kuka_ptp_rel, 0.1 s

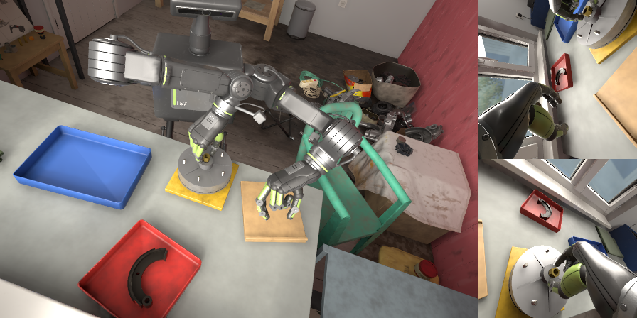R joints 125 -4 -93 104 -75 108 -31, 330 44 114, -1 1 -100, 69 -73 -2, 17, tips 15 24 124, 15 70 125, 6 43 74, -10 40 66, -21 39 60. L joints 83 50 -48 93 98 -80 -59, 540 214 173, 54 -1 -84, 2 100 0, 42, tips 15 -18 125, 24 -75 125, 7 -76 125, -10 -40 66, -22 -39 60. Torso joints 229. Base. Camera 853 12 733, -64 16 -76, 4 99 16

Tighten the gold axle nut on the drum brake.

R: PTP_REL {A1 0.69, A2 3.23, A3 0.06, A4 4.43, A5 -4.20, A6 -5.24, A7 -8.80}
